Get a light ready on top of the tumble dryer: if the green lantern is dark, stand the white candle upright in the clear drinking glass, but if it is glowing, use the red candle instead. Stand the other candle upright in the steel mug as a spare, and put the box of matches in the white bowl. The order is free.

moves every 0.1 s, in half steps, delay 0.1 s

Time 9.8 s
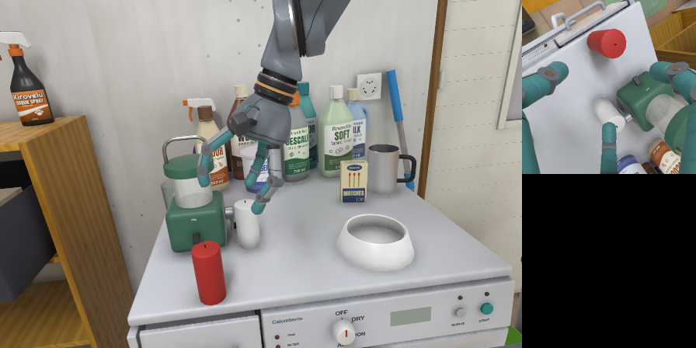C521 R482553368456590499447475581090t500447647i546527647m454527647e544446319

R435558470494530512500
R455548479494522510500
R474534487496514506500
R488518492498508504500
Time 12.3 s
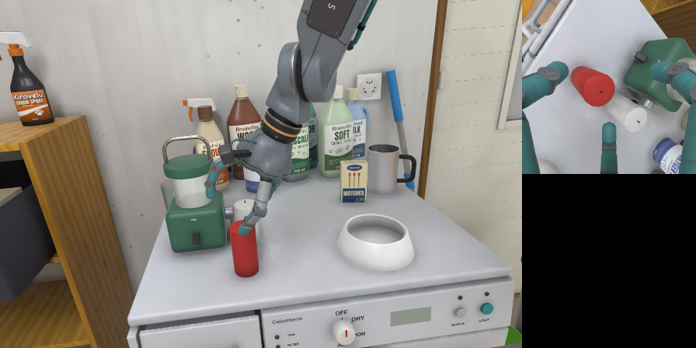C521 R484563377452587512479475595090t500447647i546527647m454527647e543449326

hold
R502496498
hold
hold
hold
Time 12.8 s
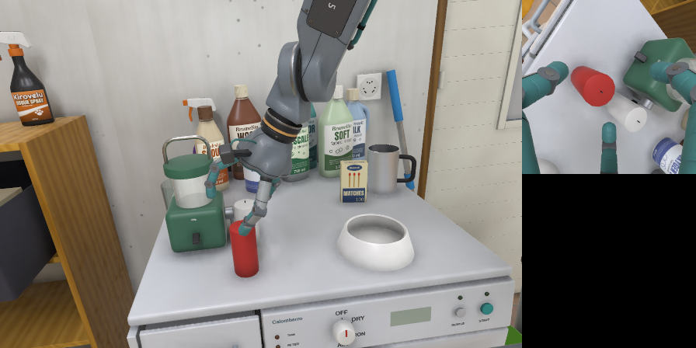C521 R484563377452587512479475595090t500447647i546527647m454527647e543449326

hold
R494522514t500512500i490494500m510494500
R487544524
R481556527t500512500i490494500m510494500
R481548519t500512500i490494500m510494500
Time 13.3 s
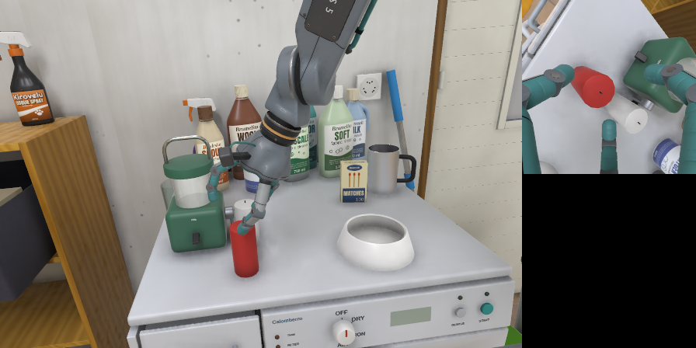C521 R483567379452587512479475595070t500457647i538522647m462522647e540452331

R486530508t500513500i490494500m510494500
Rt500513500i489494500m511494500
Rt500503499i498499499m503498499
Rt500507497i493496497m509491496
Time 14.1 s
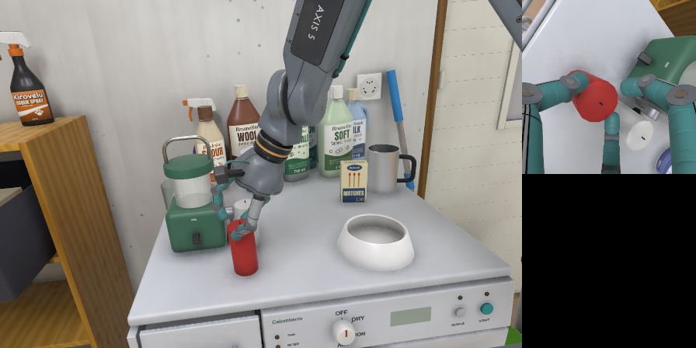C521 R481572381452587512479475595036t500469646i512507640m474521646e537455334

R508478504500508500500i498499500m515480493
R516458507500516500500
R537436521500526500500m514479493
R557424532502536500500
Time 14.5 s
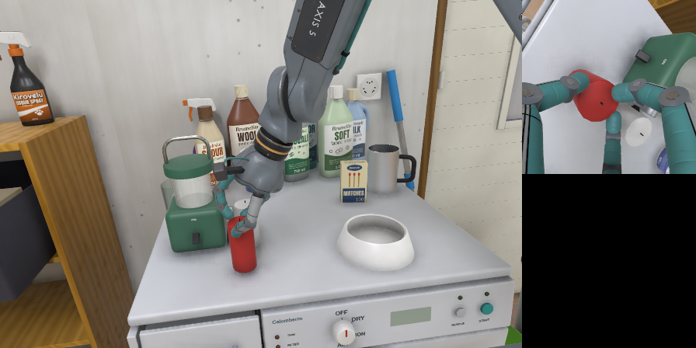C521 R482569382452587514484475596035t500469646i511506640m475521646e540452330

R578422547502544500500m513478492
R590424557500548500500
R598432565500550500500
R602438571500550500500
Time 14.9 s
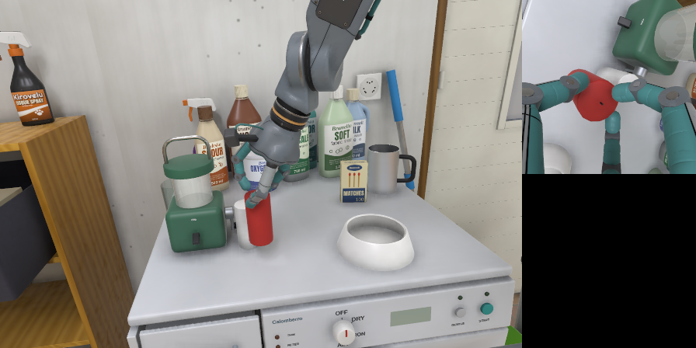C521 R494557390457587525506475597035t500469646i511506640m474520646e548447324

R605446573500550500500
R605450577500550500500m513478491
R605454579500552500500
R605458581500552498500
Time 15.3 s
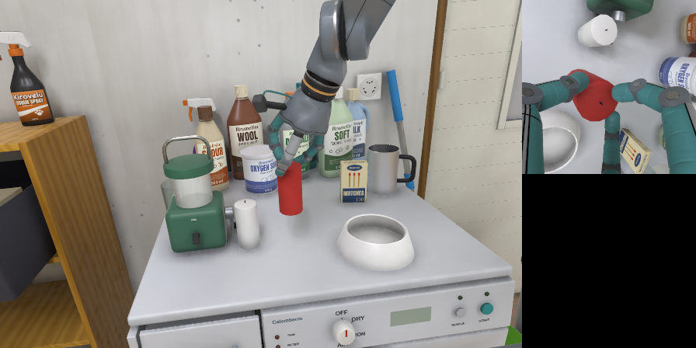C521 R510548401465587535532476592035t500468646i511506640m473520646e555445322

R605462583502552498500
R605464585502552498500
R605468587502552500500
R605470589500552500500
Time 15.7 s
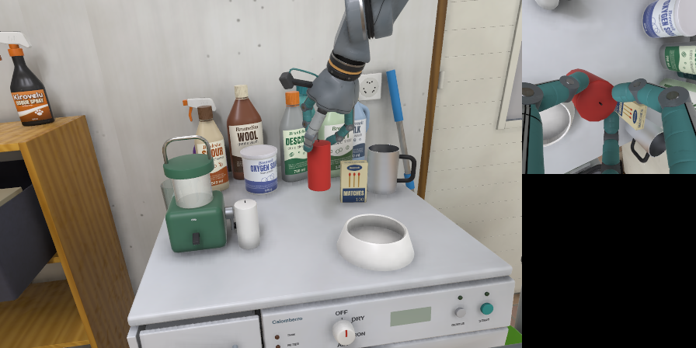C521 R527542415476587544556475579036t500468646i511506640m473519646e559445324

R603472589500550500500
R601474591500550500500m514478491
R599478593500550498500
R599480595502552498500
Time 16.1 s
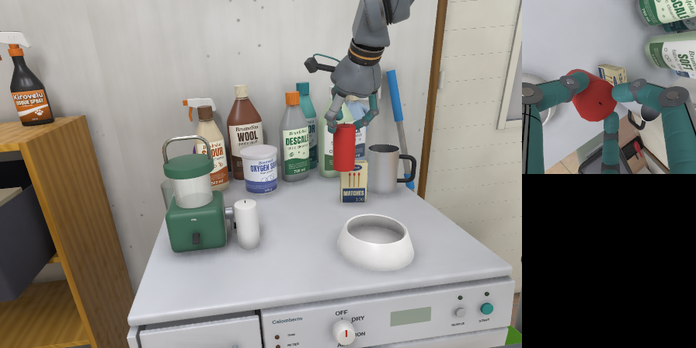C521 R543538429489587548575476561036t500468646i511506640m472519646e561448331

R599482595502552498500
R597484597502552500500
R597488599502552500500
R593492599500550500500
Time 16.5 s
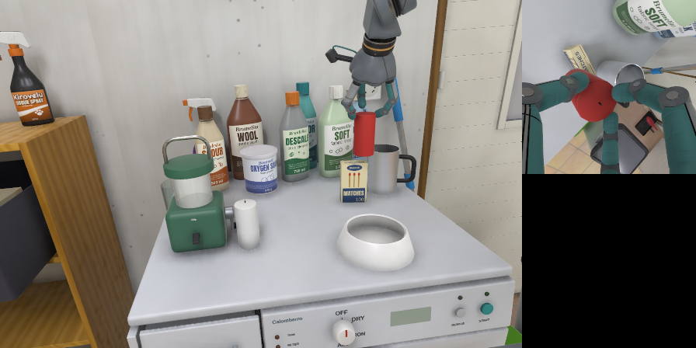C521 R559536444503587550589475538036t500468646i511506640m472519647e564454342

R587498595500548500500m514478491
R579502587502544498500
R562508570502536498500
R546512550502528498500
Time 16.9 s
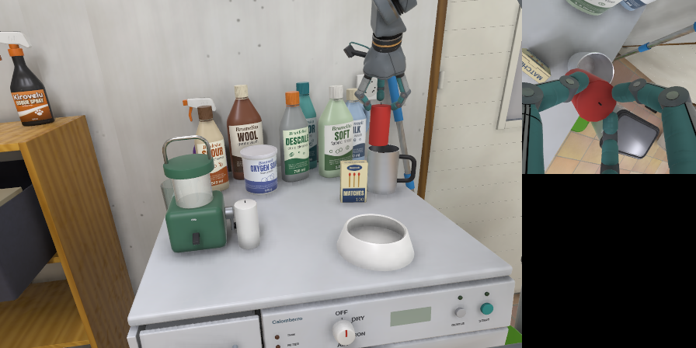C521 R573536459515587547596476514036t500468646i511506640m471518647e566465355

R527510529
R514504514
hold
hold
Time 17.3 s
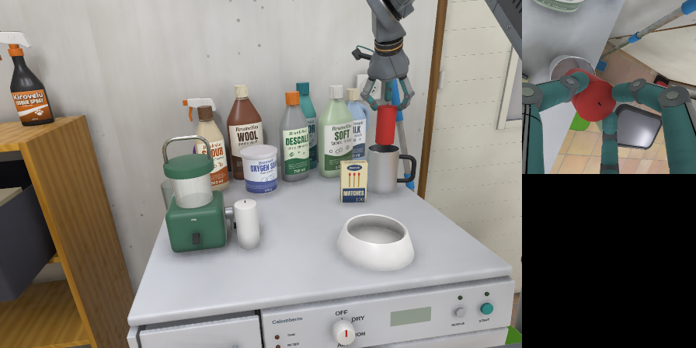C521 R578538465520587546597475504036t500468646i511506640m471518647e567469359

hold
R500524498
R498550498
R498576498
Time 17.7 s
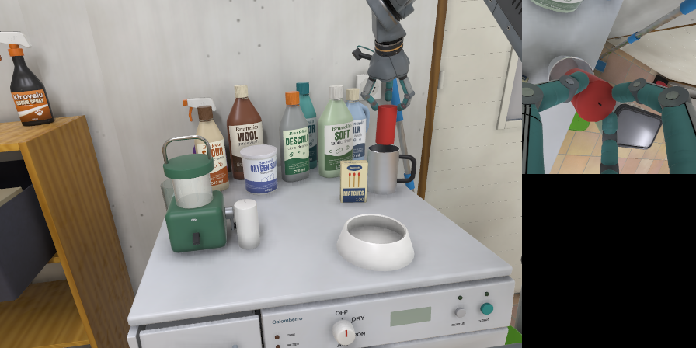C521 R578539465521587546597475504036t500468646i511506640m471518647e567470359

R496586498
R498586496
R498580496
R500568496
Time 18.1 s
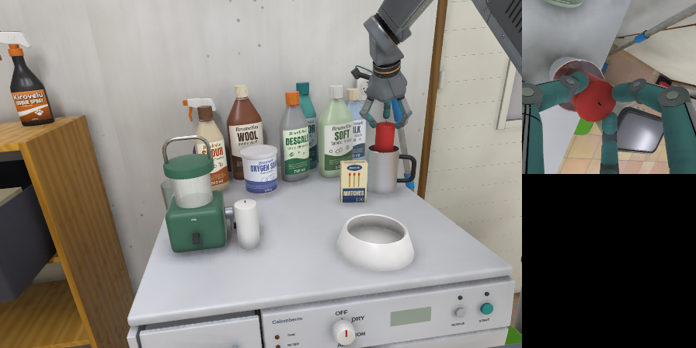C521 R578553465521587546597475505036t500468646i511506640m471518647e566473362

R500556496
R500542498
R500532498
R500518498
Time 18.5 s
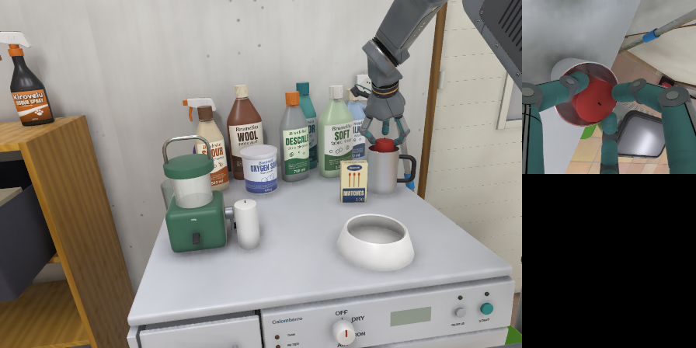C521 R577562465521587546597475505036t500468646i511506640m471518647e566476364

hold
hold
hold
hold
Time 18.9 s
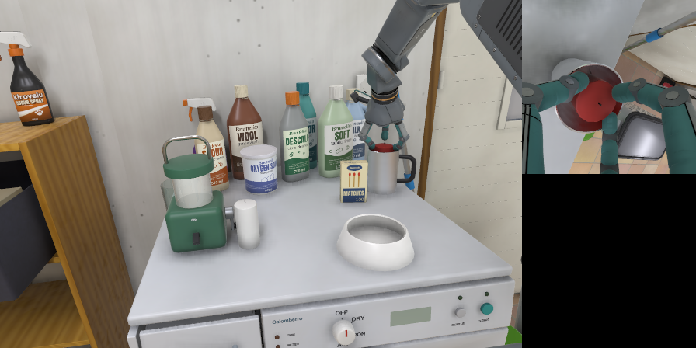C521 R577564465520587546597475505036t500468646i511506640m471518647e566476365

Rt500509498m509491497
Rt500499500m501500500
Rt500498500i502501500m498501500
R500494498t500496500i504502501m496501500
R500484498
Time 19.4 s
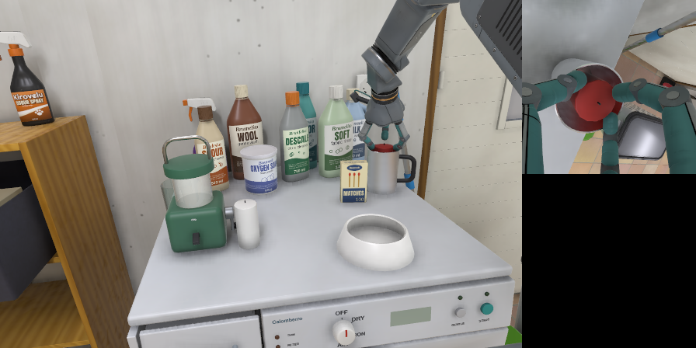C521 R577564465520587546597475505041t500465647i512507640m469519647e566476365

R500474498t500499500
R500462498t500501500i504503501m499500500
R502454498i511507504m502498500
R502462498i513507505
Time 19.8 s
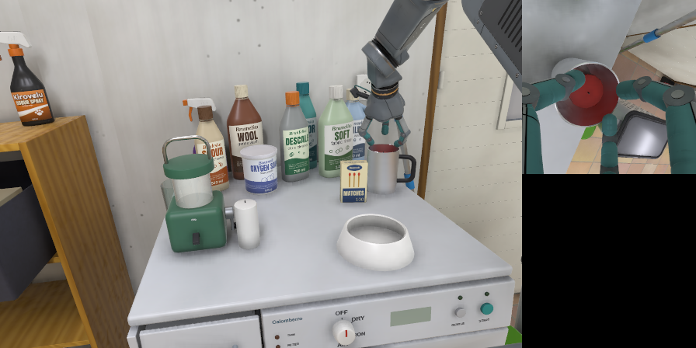C521 R577559465520587546597475505047t500465647i518511642m467519647e566474363

Ri512506504
Ri507504502
Rt500499500i504503501
hold
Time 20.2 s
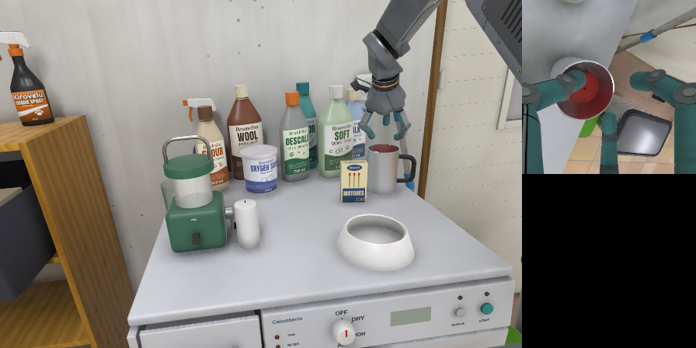C521 R577557464520587546597475505054t500465647i529517646m469518647e566474363

Ri502501501
R486494490494504504500t500495500i506503501m495502500
R463488477486508508500t500495500
R437484462474512515500i504502500m496502500
R414482449467516519500
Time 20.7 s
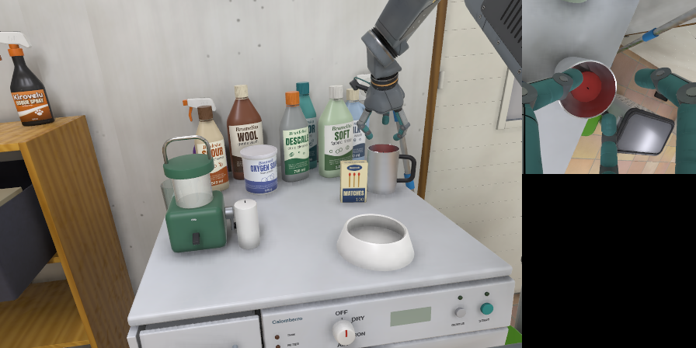C521 R573556462519590540598478503064t500460647i535520647m465520647e564473362

R402488443461518523500
R398498439459518523500
R402514441459518523500
R414534449461516523500
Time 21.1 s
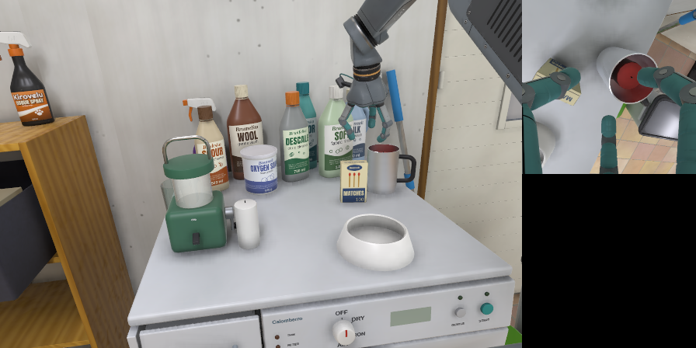C521 R557555453510598519599490496065t500459647i535520647m465520647e559476364

R435546460467514519500
R459552475473512517500
R480542487480508511500
R492526492
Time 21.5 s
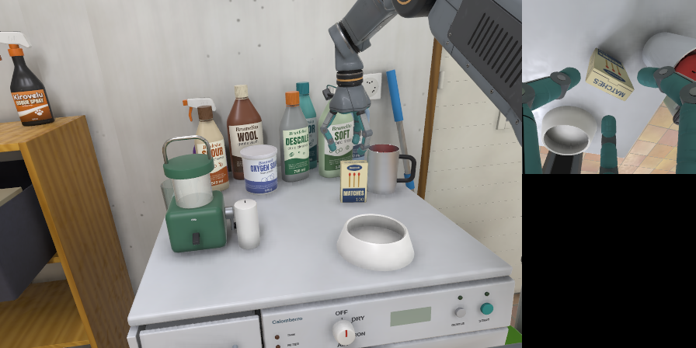C521 R548563447502600502599499490065t500459647i535520647m465520647e557484369

R498510496496502504500
hold
hold
hold
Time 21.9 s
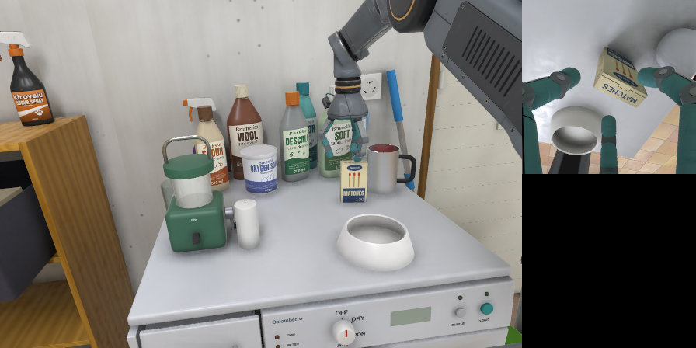C521 R548565447500600500599500489065t500459647i535520647m465520647e557485370

R502524498t500506500i495497500m505497500
R502548498t500512500i489494500m511494500
R502560498t500513500i489494500m511494500
R502552498t500513500i489494500m511494500
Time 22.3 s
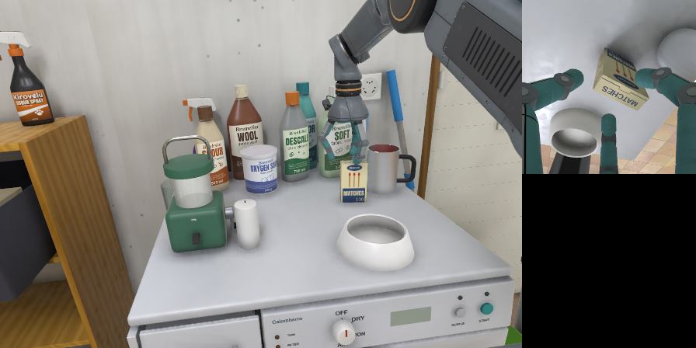C521 R548569447500600500599500489050t500468647i529517647m471516647e557487371

R502532498t500513500i489493500m511494500
Rt500503499i497498499m503498499
Rt500506498i492495497m508495497
Rt500507497i490495496m510494496
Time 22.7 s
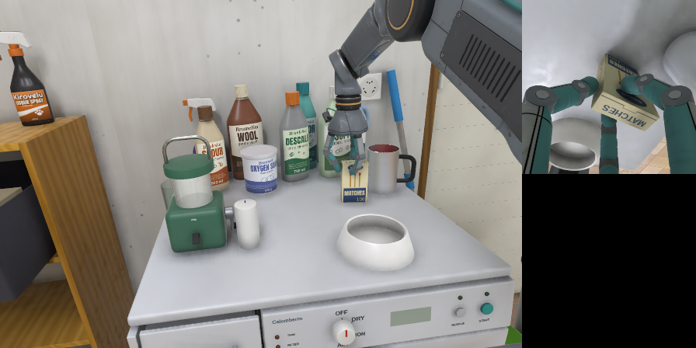C521 R548575447500600500599500489028t500479646i519511647m480511647e557488372

hold
R502494498
R502478494m508497497
R502458488
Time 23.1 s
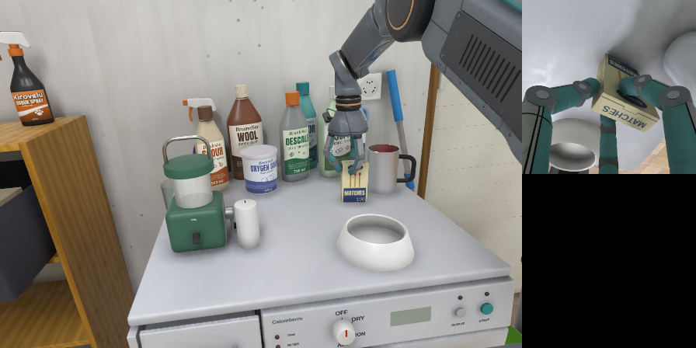C521 R548574447500600500599500489023t500482646i518510646m482509646e557488372

R499434466m509497496
R498422440
R495422408
R494432384
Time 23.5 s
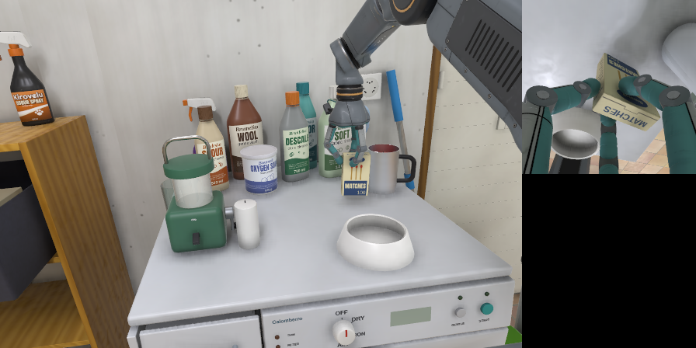C521 R548565441500600501599500489023t500482646i518510646m482510646e558477365

R493448366
R495462356
R495474352
R495484352
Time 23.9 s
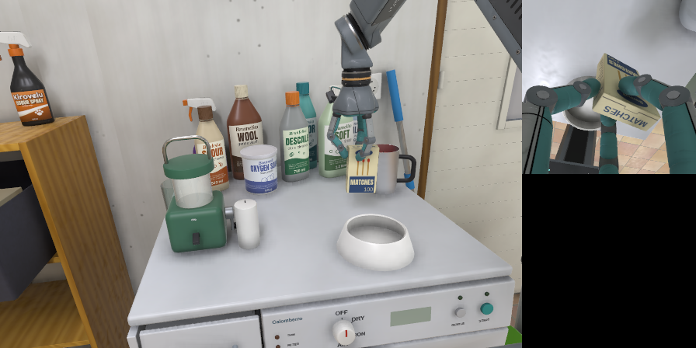C521 R547557421500600501599500489023t500482646i518510646m482510646e558459348

R493496360
R496504374
R497514400
R497520426
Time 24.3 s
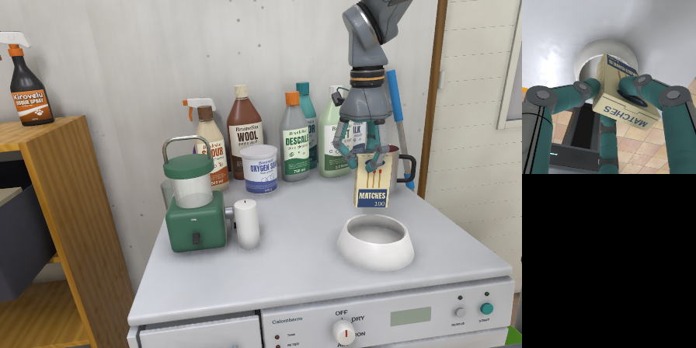C521 R545557400500600501599500489023t500482646i518510646m482510646e558450333

R499518456
hold
R502502494498500500500
R502500498
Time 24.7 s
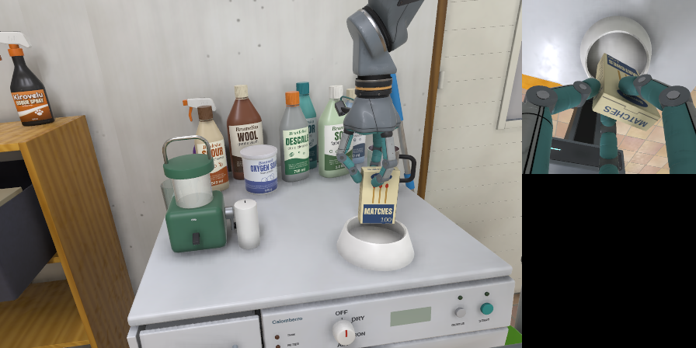C521 R545559392500600501599500489023t500482646i518510646m482510646e558449331

hold
hold
R498520500500500498500
R496542500500500496500i490496496
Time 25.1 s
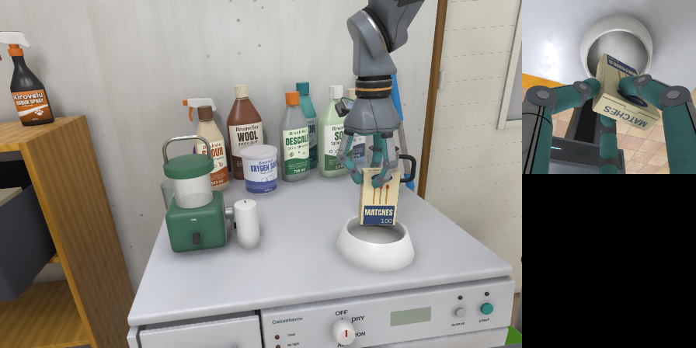C521 R545560392500600500599500489023t500482646i518510646m482510646e558449332

R496558500
R498558498502500496500
R498548498
R500536498
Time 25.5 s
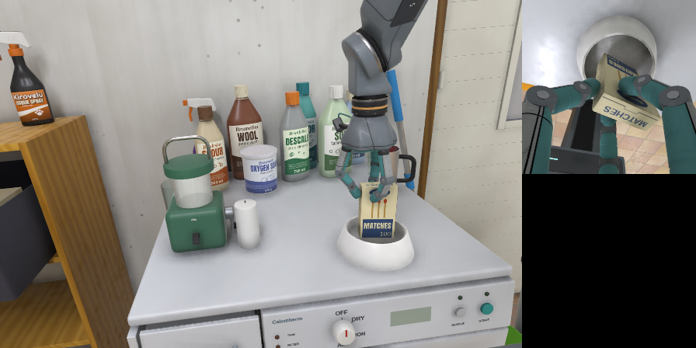C521 R544569392502600500599498489023t500482646i518510646m482510646e556452337

R500522498
hold
hold
hold
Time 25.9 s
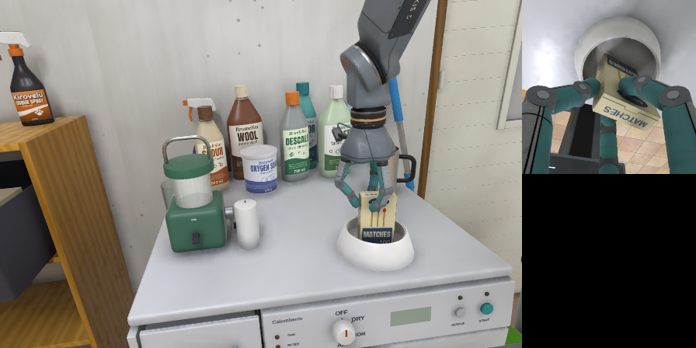C521 R544572392502600501599498489024t500481646i518510646m482510646e555453338

R502498500t500503499i493497497m507498497
Rt500501500i497499499m502499499
Rt500499500i501501500m499500500
R500494500500500502500t500497500i503502500m497502500
R498476500500500510500t500495500i504502500m496503500
R494454502501500522500t500483500i514508500m486509500
R482434505503500534500t500473500i523513500m477514500
R468424507503498542500t500473500i522513500m478513500
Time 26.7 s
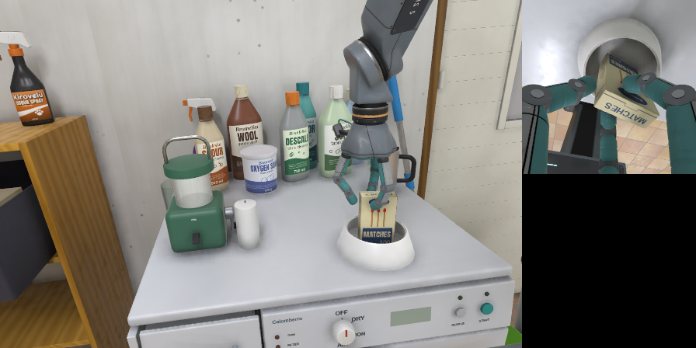C521 R543568393496600501599504489046t500469646i527515647m473516647e558451335

R446428510504498546500
R430440512504498548500
R416460515504498550500
R411474519504498550500
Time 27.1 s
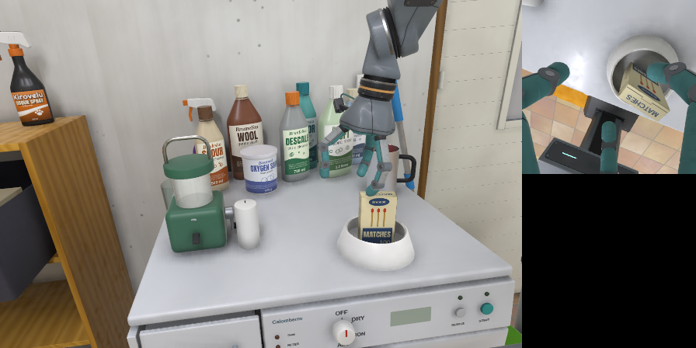C521 R534557394472596503596528491088t500447646i545526647m455526646e561448331

R409488519504498550500i501501500
R407500519504498550500
R407510519504500550500
R407518519504500550500
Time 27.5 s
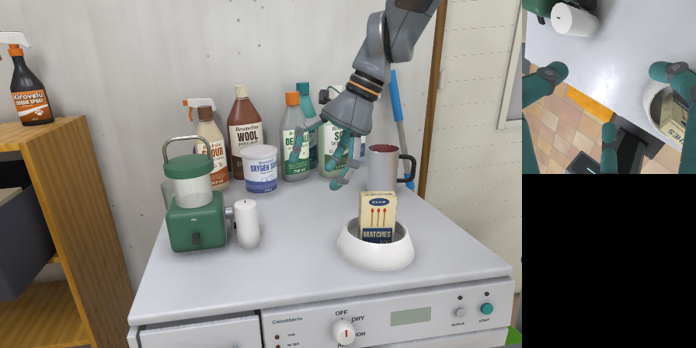C521 R519555397448585504585552493090t500447646i546526647m454526646e560451336

R407524519504500550500
R409530517504498550500
R413538517504498548500
R420542515504498546500
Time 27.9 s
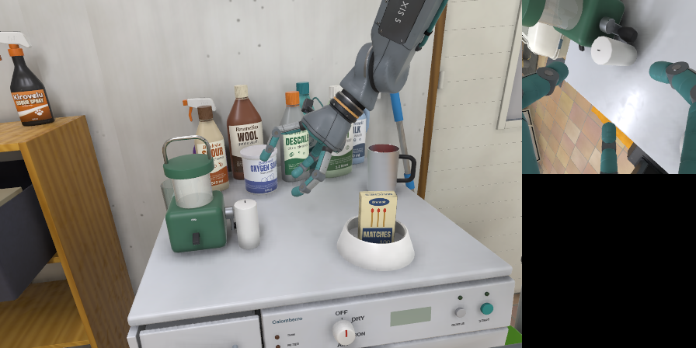C521 R503558400427569505568573494090t500447646i546526647m454526646e557458346

R438542512503500538500
R456538507503500530500
R476526505503500520500
hold
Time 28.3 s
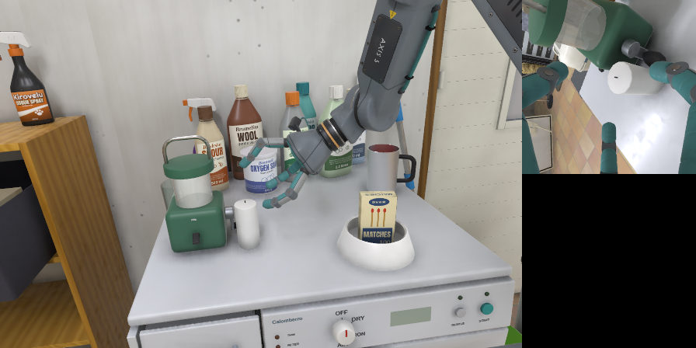C521 R493564403415553506553585496090t500447646i546526647m454526646e555467356

hold
hold
hold
R478512497t500506500i495497500m505497500
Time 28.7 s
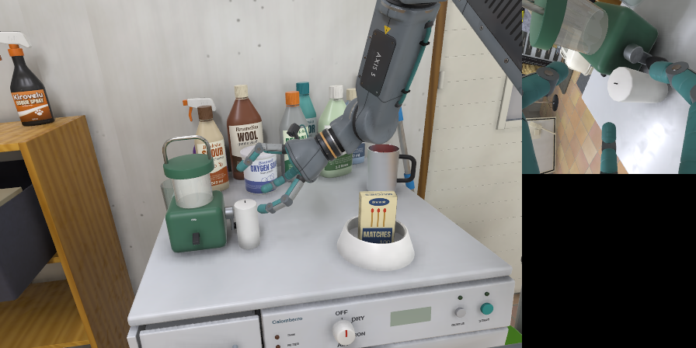C521 R492565403414550506550587497090t500447646i546526647m454526646e555468357

R458524497t500512500i490494500m511494500
R448530498t500512500i490494500
R454526500t500512500i490494500m510494500
R470516499t500511500i489494500m510494500
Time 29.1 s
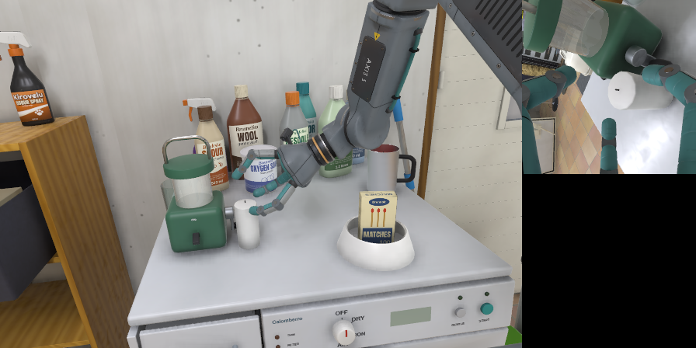C521 R485569403414550506550587497065t500460646i536520647m465520647e550471359

Rt500511500i489494500m510494500
Rt500511500i489494500m510494500
Rt500500499i497499499m503499499
Rt500502498i491496496m509497496
